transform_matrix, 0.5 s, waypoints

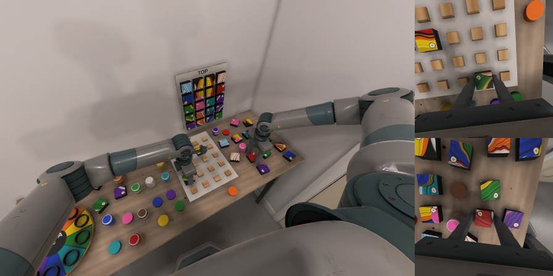R 481 -452 842, 0 1 -100, -100 -3 0, 63. L 492 -84 854, 0 0 -100, -100 -10 0, 51. Base. Camera 127 -33 1585, 59 -25 -77, -39 -92 0
right matrix: 0.031 -1.000 -0.001 0.481 -1.000 -0.031 0.006 -0.452 -0.006 0.001 -1.000 0.842; gripper: 0.063
left matrix: 0.098 -0.995 -0.005 0.492 -0.995 -0.098 0.003 -0.084 -0.003 0.005 -1.000 0.854; gripper: 0.051
base: 0.000 0.000 0.000

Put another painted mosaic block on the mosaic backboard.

right matrix: 0.036 -0.999 0.002 0.481 -0.999 -0.036 0.004 -0.453 -0.004 -0.002 -1.000 0.845; gripper: 0.039
left matrix: 0.091 -0.996 -0.003 0.492 -0.996 -0.091 -0.003 -0.084 0.002 0.003 -1.000 0.856; gripper: 0.060
